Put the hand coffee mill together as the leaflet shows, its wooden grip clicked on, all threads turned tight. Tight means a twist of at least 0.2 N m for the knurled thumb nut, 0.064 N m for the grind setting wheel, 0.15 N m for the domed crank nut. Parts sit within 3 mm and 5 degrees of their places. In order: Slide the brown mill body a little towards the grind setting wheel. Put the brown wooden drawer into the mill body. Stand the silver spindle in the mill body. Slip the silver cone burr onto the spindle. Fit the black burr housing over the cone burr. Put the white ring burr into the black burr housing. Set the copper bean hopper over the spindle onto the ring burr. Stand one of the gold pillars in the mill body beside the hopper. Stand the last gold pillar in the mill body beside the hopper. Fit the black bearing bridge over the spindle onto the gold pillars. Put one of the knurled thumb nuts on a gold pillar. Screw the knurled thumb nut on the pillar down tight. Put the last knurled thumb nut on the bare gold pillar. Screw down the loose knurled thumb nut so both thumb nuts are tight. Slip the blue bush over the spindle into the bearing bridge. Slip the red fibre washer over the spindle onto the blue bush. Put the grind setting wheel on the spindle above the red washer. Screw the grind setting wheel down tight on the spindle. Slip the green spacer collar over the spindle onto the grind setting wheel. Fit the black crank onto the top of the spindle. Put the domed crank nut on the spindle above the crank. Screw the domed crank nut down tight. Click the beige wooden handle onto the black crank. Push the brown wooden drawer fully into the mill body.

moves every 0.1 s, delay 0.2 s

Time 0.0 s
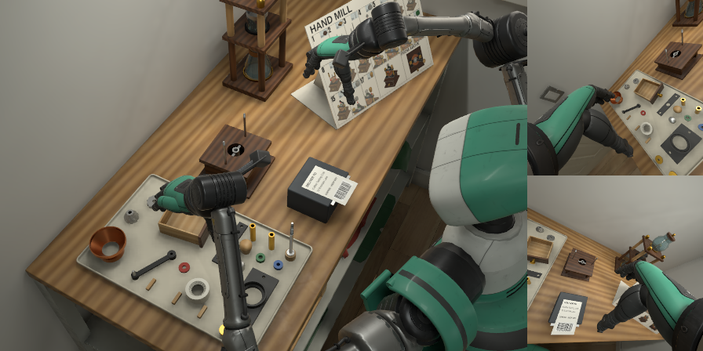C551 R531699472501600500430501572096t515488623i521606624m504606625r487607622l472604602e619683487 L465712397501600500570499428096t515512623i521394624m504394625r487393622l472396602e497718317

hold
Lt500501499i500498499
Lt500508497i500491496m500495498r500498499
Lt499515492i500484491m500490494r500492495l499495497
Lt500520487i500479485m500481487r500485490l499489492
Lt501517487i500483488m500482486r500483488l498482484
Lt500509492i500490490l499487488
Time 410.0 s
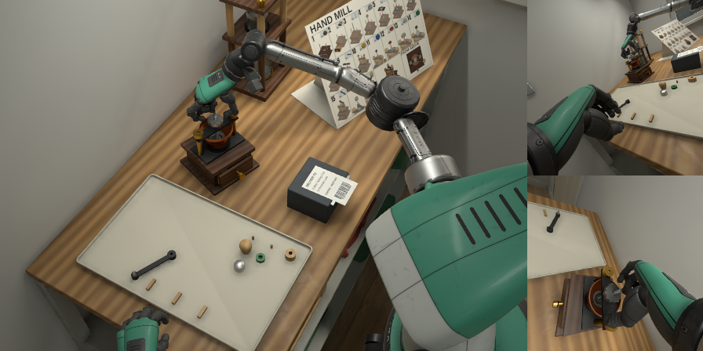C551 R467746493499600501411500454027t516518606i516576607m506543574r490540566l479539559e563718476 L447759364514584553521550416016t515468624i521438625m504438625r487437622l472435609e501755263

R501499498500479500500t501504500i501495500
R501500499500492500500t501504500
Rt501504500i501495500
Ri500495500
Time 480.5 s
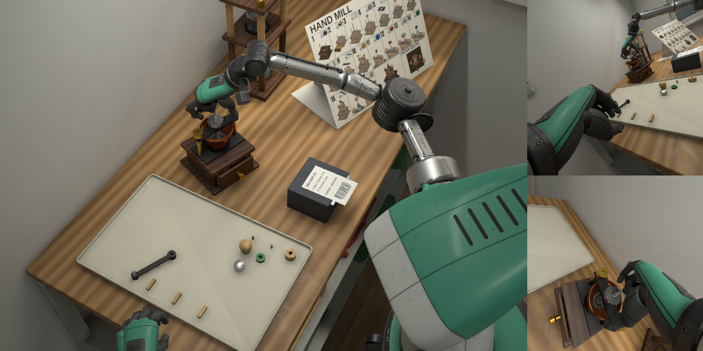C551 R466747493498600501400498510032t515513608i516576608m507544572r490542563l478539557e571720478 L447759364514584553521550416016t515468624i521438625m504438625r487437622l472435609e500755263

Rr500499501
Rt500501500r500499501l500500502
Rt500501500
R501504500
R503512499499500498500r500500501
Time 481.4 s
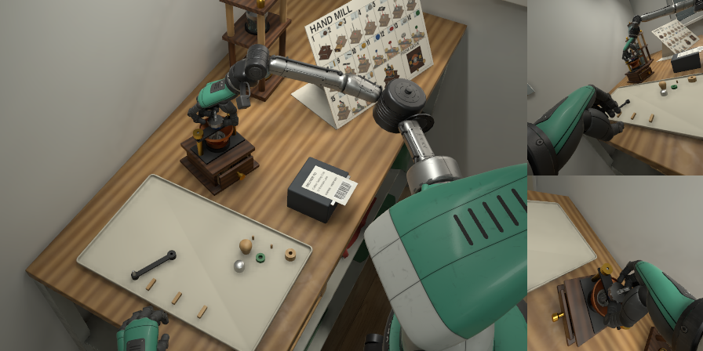C551 R467751493500600500400500510026t516518607i516576608m507543574r490541566l478539560e571721479 L447759364514584553521550416016t515468624i521438625m504438625r487437622l472435609e500755263

R502504500m499500501
R501504501500501499500
hold
R501504500500500499500
Rm500500502
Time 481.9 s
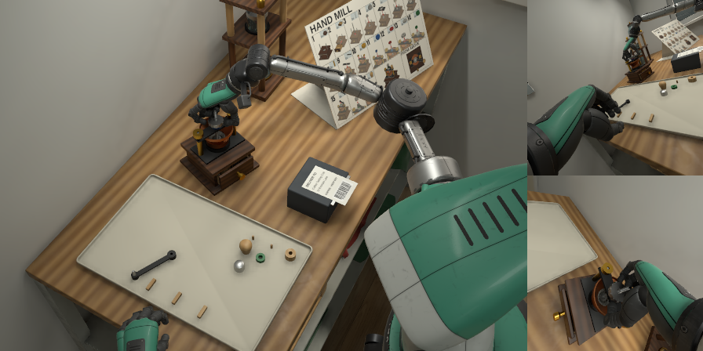C551 R468751493501600500401501510026t516518607i516576608m506543573r490541566l478539560e571721479 L447759364514584553521550416016t515468624i521438625m504438625r487437622l472435609e500755263

R501503500
R501501501
R500499501
R500497501
R500495501m501500501
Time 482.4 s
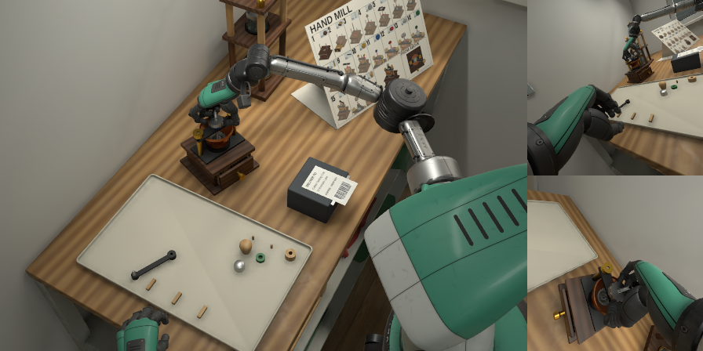C551 R468751493501600500401501510026t516518607i516576608m506544575r490541566l478539560e571721479 L447759364514584553521550416016t515468624i521438625m504438625r487437622l472435609e500755263

R500493500500499501500m501500500
Rm500500499
R500497500
hold
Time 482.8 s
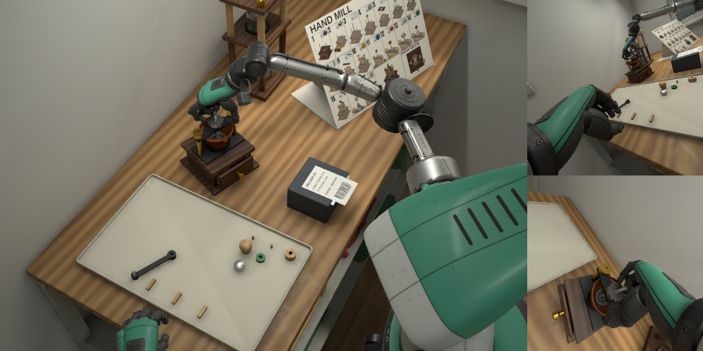C551 R468749493501600500400501509026t516518607i516576608m507544575r490541566l478539560e571721479 L447759364514584553521550416016t515468624i521438625m504438625r487437622l472435609e500755263

hold
hold
Rt501505500i501495500
hold
Ri501495500
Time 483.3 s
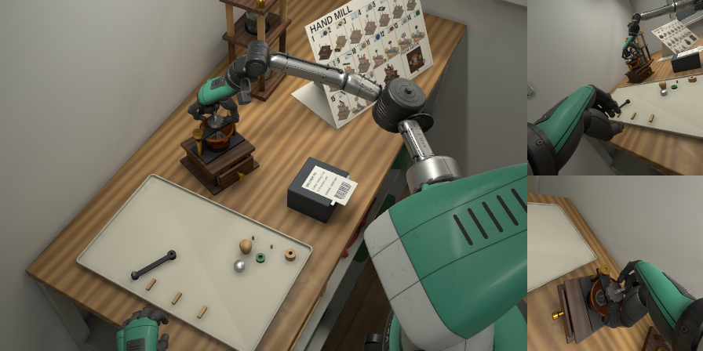C551 R468749493501600500400501509023t516520607i517573608m506543574r490541566l478539560e571721479 L447759364514584553521550416016t515468624i521438625m504438625r487437622l472435609e500755263

Ri500495500
Rt499496500i500495500
R501503500t500502499i501495498m500500499r500500499l501500499
R501506500t501515495i503486493m500500497r500500497l501500498
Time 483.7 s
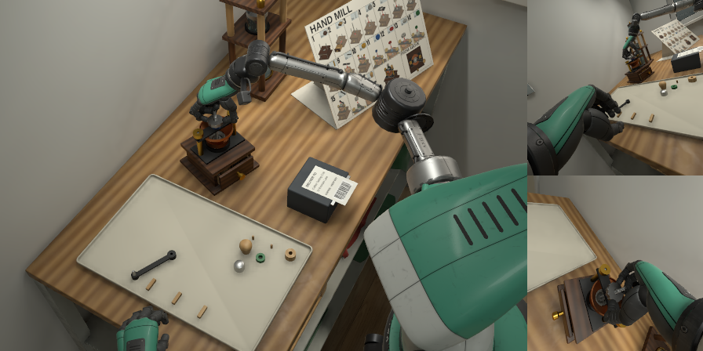C551 R468749493501600500400501509020t517521607i517569608m506543574r490541566l478539560e571721479 L447759364514584553521550416016t515468624i521438625m504438625r487437622l472435609e500755263

R501508500t503526490i505478486m500500497l501500497
R501508500t503527488i505476485m500500497r500500497
R501509500t503529487i505473484m500500497r500500497l501500497
R500510500i506473484m500500497r500500497
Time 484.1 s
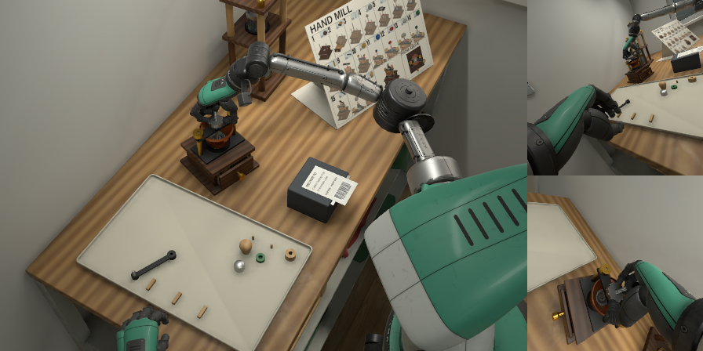C551 R468750493500600500400500509018t517523606i517568607m506543571r490540563l479539557e571721479 L447759364514584553521550416016t515468624i521438625m504438625r487437622l472435609e500755263

Rm500500497r500500497l500500498
R500511500m500500497r500501497l500500498
hold
Rm500500497r500501497l500501498
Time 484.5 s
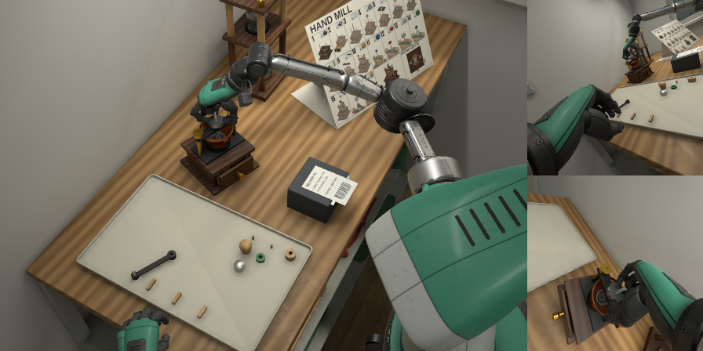C551 R468750493500600500400500509018t516524606i517569607m506544567r490541559l479539554e571721479 L447759364514583553521550416016t515468624i521438625m504438625r487437622l472435609e500755263

hold
R500512501500503499500
R500511501500509499500m500501498r500501499l500501499
R500511501499513499500
R500511501499515499500
R500511501500515499500t505528487r500501499l500501499
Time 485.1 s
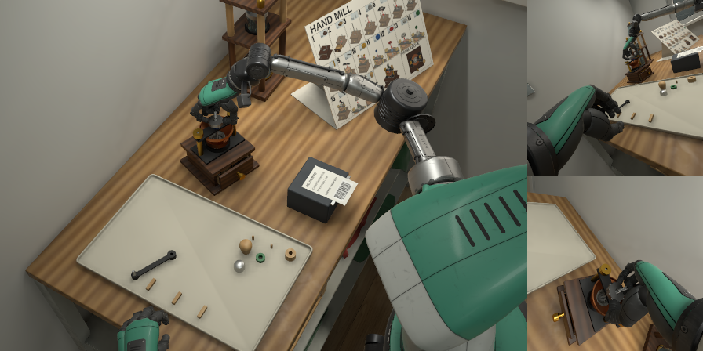C551 R468750493500600500401500517018t515524606i517569607m506544563r490542557l478541552e572721479 L447759364514583553521550416016t515468624i521438625m504438625r487437622l472435609e500755263

R501511501500515499500
R501511502500516499500
R500511501499516499500
R500511501499515498500
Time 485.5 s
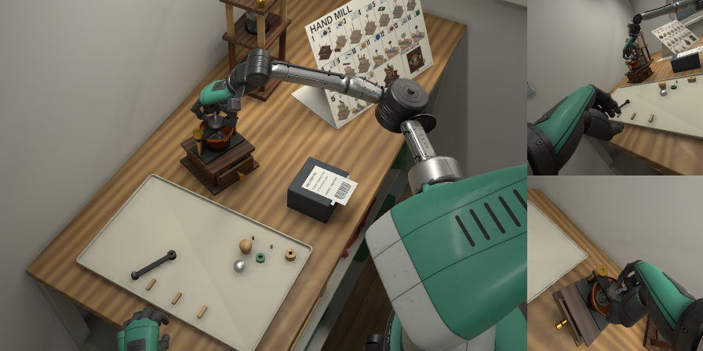C551 R468750493499600500407499536018t514524606i517569607m506545563r490543556l478542551e572721479 L447759364514583553521550416016t515468624i521438625m504438625r487437622l472435609e500755263

R500511501500515498500
R500511501500515499500
R500511501500515499500
R501511501500512499500
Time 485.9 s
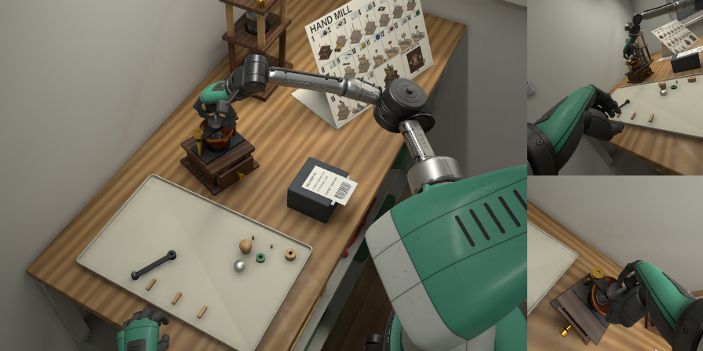C551 R468750493500600500417500555018t515524606i517569607m506545563r490543556l478542551e571720478 L447759364514583553521550416016t515468624i521438625m504438625r487437622l472435609e500755263

R500511501500507499500
hold
hold
hold
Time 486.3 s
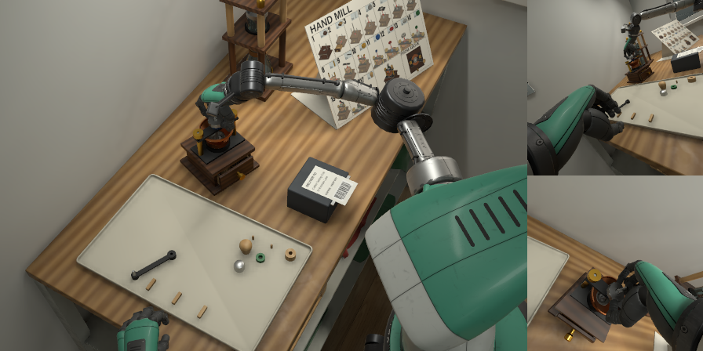C551 R468750493499600500425499566018t515524606i517569607m506545563r490543556l478542551e569720478 L447759364514583553521550416016t515468624i521438625m504438625r487437622l472435609e500755263

R500512501499504498500
R501512501499509498500
R501512501500513499500
R500511501500515499500
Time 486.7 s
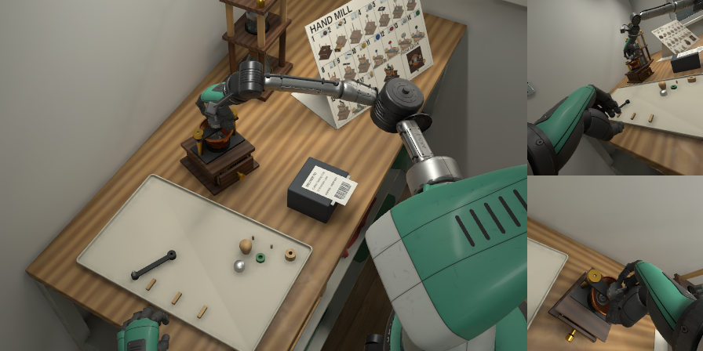C551 R468750493500600499428500570018t515524606i517569607m506545563r490543556l478542551e569720478 L447759364514583553521550416016t515468624i521438625m504438625r487437622l472435609e500755263

R500512501499515499500
R500512501499516499500
R501512501500516498500
R501511501500515498500
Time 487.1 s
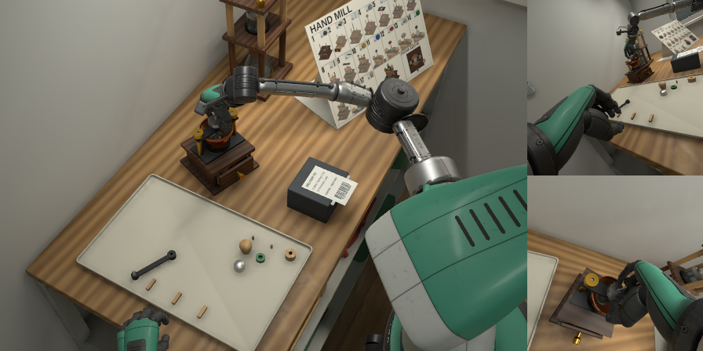C551 R468750493499600499444500583018t515524606i517569607m506545563r490543556l478542551e565719477 L447759364514583553521550416016t515468624i521438625m504438625r487437622l472435609e500755263

R500511501499515499500
R500512501499516499500
R501512501500513499500
hold
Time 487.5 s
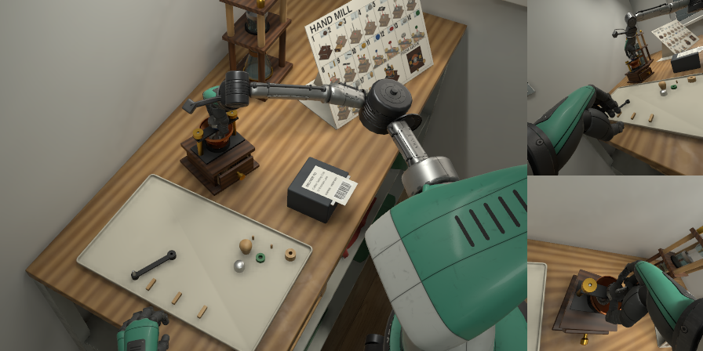C551 R468750493499600499463500593018t515524606i517569607m506545563r490543556l478542551e561719476 L447759364514583553521550416016t515468624i521438625m504438625r487437622l472435609e500755263

R500512501
hold
hold
R500512501499504498500
R500511501499509498500
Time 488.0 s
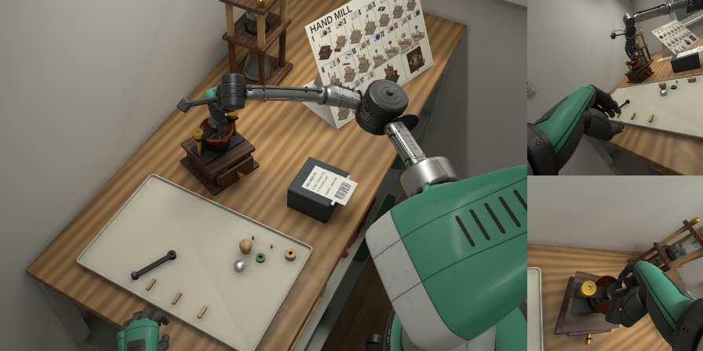C551 R468750493499600500468500595018t515524606i517569607m506545563r490543556l478542551e560719475 L447759364514583553521550416016t515468624i521438625m504438625r487437622l472435609e500755263

R500511500499513499500
R500511500500515499500
R500511500500515499500
R501511501499515499500
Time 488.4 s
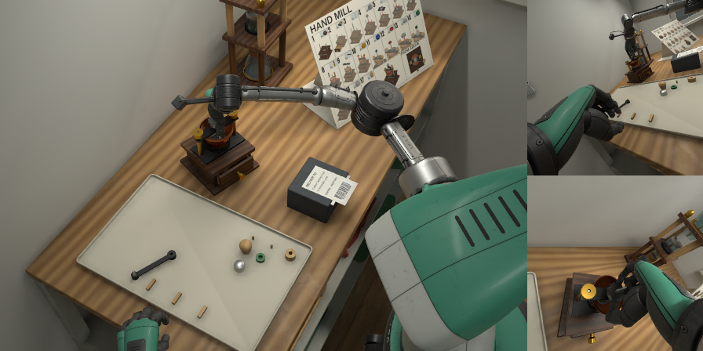C551 R468750493499600500485500599018t515524606i517569607m506545563r490543556l478542551e556718474 L447759364514584553521550416016t515468624i521438625m504438625r487437622l472435609e500755263

R500511501499516499500
R500511500499516499500
R500511500500515499500
R500511500500515498500
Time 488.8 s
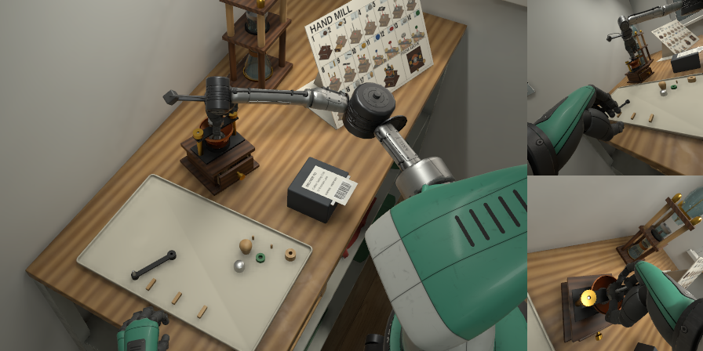C551 R468750493498600499506501600018t516524606i517569607m506545563r490543556l478542551e551718471 L447759364514583553521550416016t515468624i521438625m504438625r487437622l472435609e500755263

R500511500499512498500
R500511500499507499500
hold
hold
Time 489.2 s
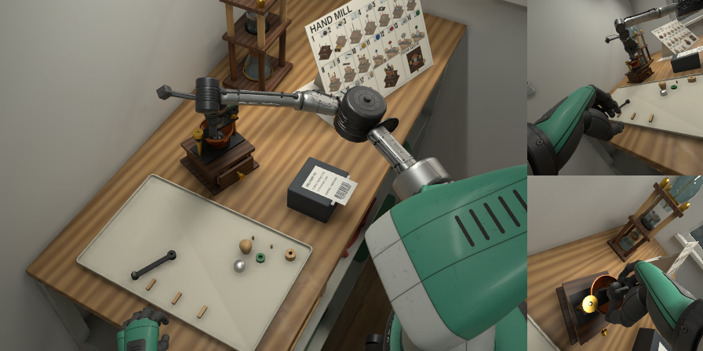C551 R468750492499600499520501598018t516524606i517569607m506545563r490543556l478542551e547717469 L447759364514583553521550416016t515468624i521438625m504438625r487437622l472435609e500755263

R499501501500500500500
hold
hold
hold
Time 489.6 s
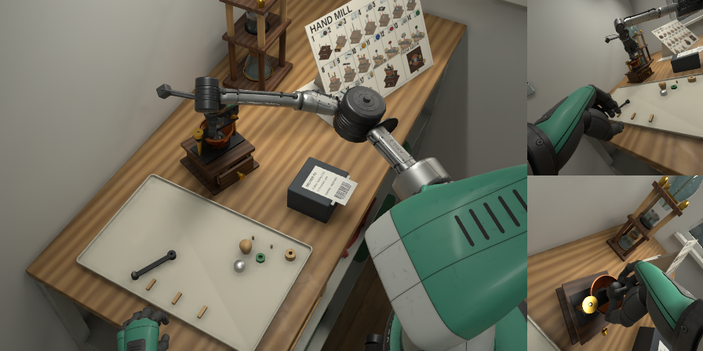C551 R468749493498600499519501598018t516524607i517569607m506545563r490543556l478542551e547717469 L447759364514584553521550416016t515468624i521438625m504438625r487437622l472435609e500755263

hold
R500500500
hold
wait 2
Rt502522491i504477488
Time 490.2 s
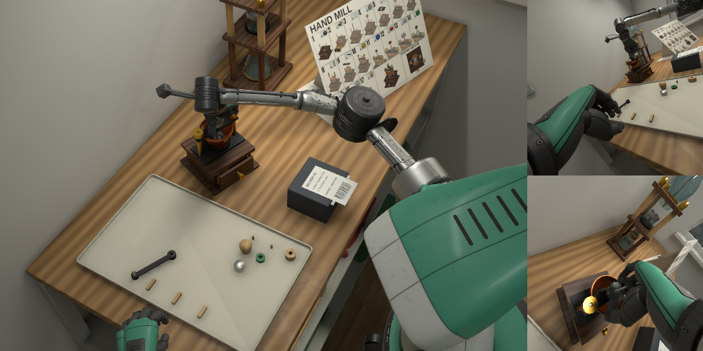C551 R468749493498600499520501598018t516524607i517569608m506545563r490543556l478542551e547717469 L447759364514584553521550416016t515468624i521438625m504438625r487437622l472435609e500755263

Rt501508497i502491497
Rt500499500i499501500
Rt501498500i496502500
Rt500498500i498503500
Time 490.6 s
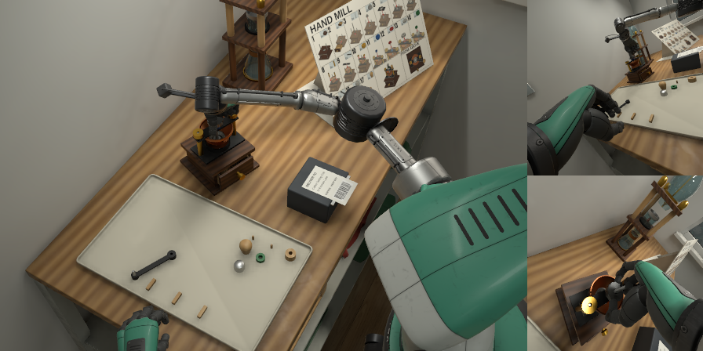C551 R468749493498600499520501598019t516523607i519570608m506545563r490543556l478542551e547717469 L447759364514584553521550416016t515468624i521438625m504438625r487437622l472435609e500755263

Rt500497500i498502500
Rt500495500i498505500m500500502r500499501l500499501
Rt500496500m500499506r500497503
Rm500500506r500498506l501498505
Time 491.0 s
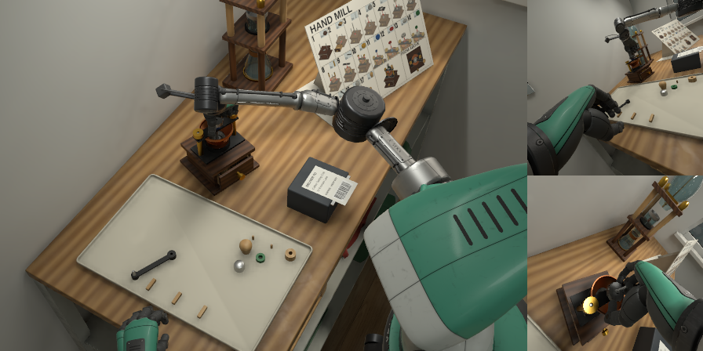C551 R468749493498600499520501598024t516520607i516573608m506545563r490543556l478541551e547717469 L447759364514584553521550416016t515468624i521438625m504438625r487437622l472435609e500755263

Rm500500506r500499504l501499504
Rm500500506r500500503
Rr500500502l500499504
hold
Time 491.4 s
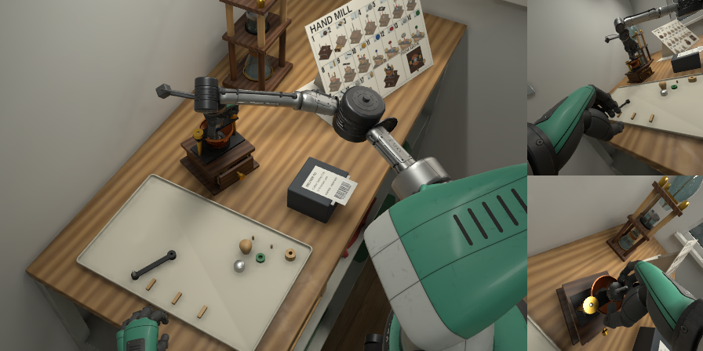C551 R468749493498600499520501598027t516518607i516576608m506544571r490540561l478540555e547717469 L447759364514584553521550416016t515468624i521438625m504438625r487437622l472435609e500755263

Rr500500502l501499503
Rr500500502l501500502
R500499500r500500502
R501495500500500499500r500500502
R502488500
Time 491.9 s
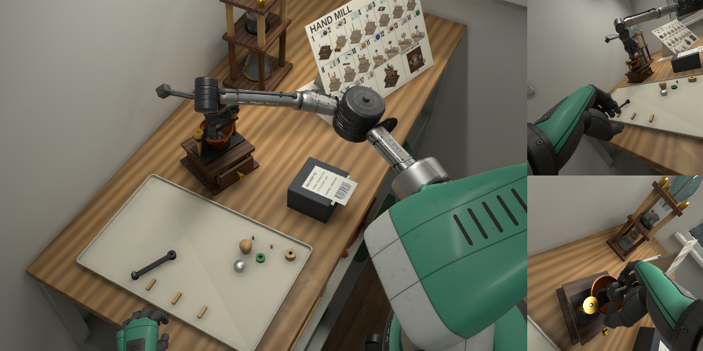C551 R468749493499600499520501598027t516518607i516576608m506544574r490540565l479539560e547717468 L447759364514584553521550416016t515468624i521438625m504438625r487437622l472435609e500755263

R503472497
R505460490t501503500i501497500
R510468475500498501500t501505500i501495500e507482500 Le500500500
R515489461500496502500i501495500e518484507 Le500501500
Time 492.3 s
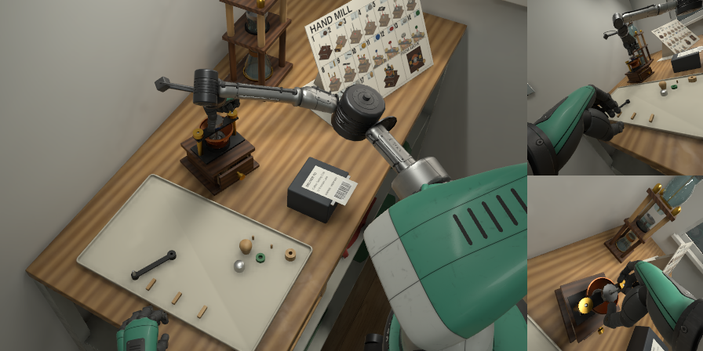C551 R469737490499600499519501598025t516519607i517574608m506544574r490540566l479539560e546714467 L447759364514584553521550416016t515468624i521438625m504438625r487437622l472435609e500755263

R519510455500495503500e522493511
R519522454500495503500t500502500e520501511
R518528454500495503500e514503508
R518528453500495503500t500498499i500498499e511496504
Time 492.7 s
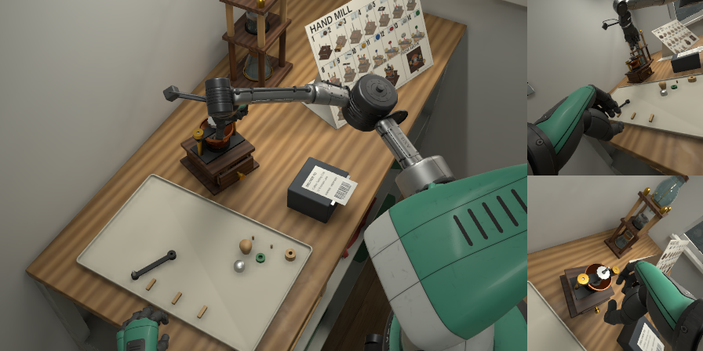C551 R475740474495600500513500599019t517523607i517570608m506544574r490540566l479539560e554710471 L447759364514584553521550416016t515468624i521438625m504438625r487437622l472435609e500755263

R518528453500496502500t500503498i501493497m500500498r500500498l500500498e510488501
R519528453499496502500t500501500i499500500m500500501r499500500l500500499e506483497
R519529454499496502500i499502501m500500501r500500501e502488497
R519529454499495502500t500499501l500500501e496495496
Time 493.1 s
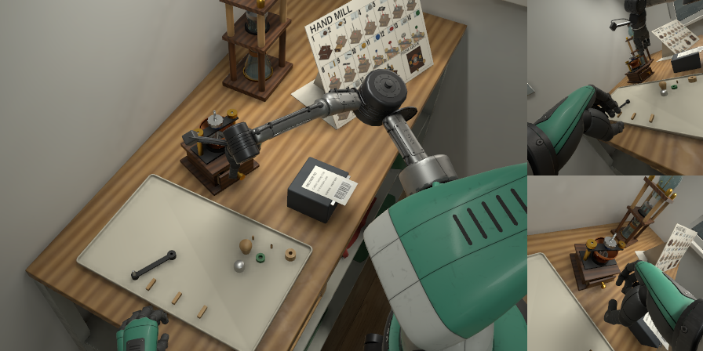C551 R483753453490600501507500600016t517525606i517568607m506544574r490540565l479539559e558706471 L447759364514584553521550416016t515468624i521438625m504438625r487437622l472435609e500755263

R518528454500495503500
R518529454500495503500
R517527454499495503500
R517527457499496502500
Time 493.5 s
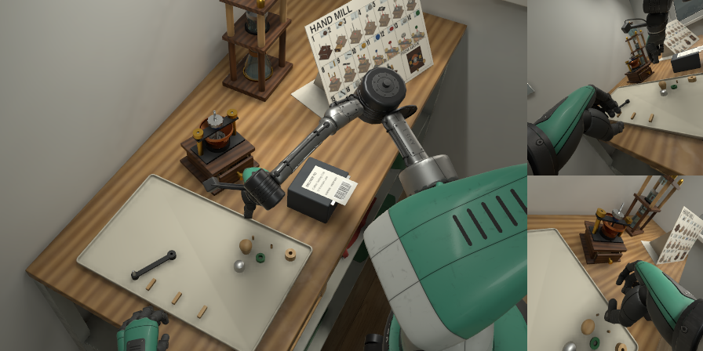C551 R489763436486599501501499600018t517524607i517570608m506544574r490540566l479539560e554706469 L447759364514584553521550416016t515468624i521438625m504438625r487437622l472435609e500756263

R513525467499497501500e481501489
R509522478500498501500
R505517488
R502512495499499500500
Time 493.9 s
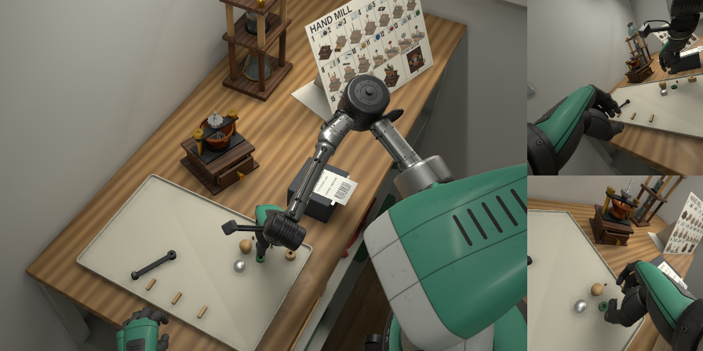C551 R495774421484599500496499600018t517524607i517570608m506544574r490540566l479539560e547707465 L447759364514584553521550416016t515468624i521438625m504438625r487437622l472435609e500755263

R500505499
hold
hold
hold
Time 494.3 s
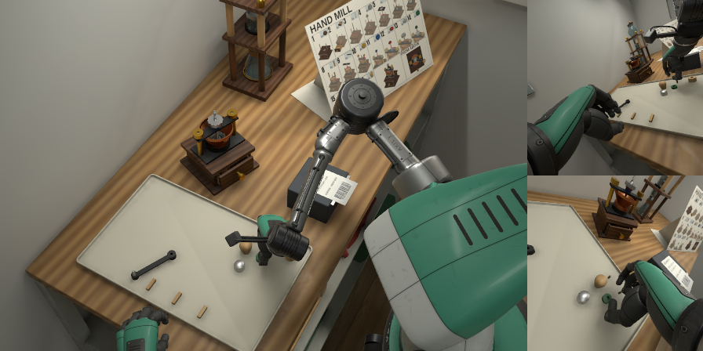C551 R495776421484599499495500600018t517524607i517570608m506544574r490540566l479539560e545708465 L447759364514584553521550416016t515468624i521438625m504438625r487437622l472435609e500755263

R500507499
R501516498500500501500
R501523499
R501524499
R500517500
